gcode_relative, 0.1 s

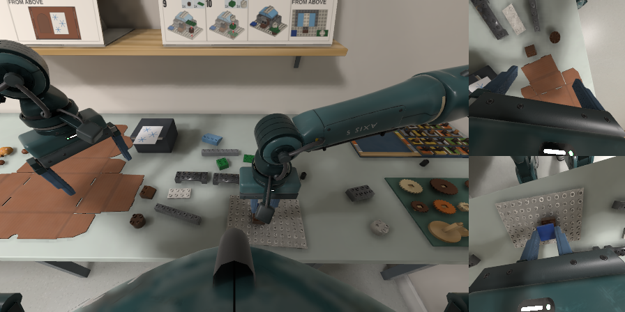R 320 -67 66, 0 -1 -100, 1 100 -1, 31. L 360 291 152, 0 0 -100, -78 62 0, 110. Base. Head 0 46. Camera 110 0 454, 70 0 -72, 0 -100 0

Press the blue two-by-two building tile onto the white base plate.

T1 G91 G1 X-10.0 Y17.7 Z-4.5 A-0.2 B-0.1 C-0.7 S0.0
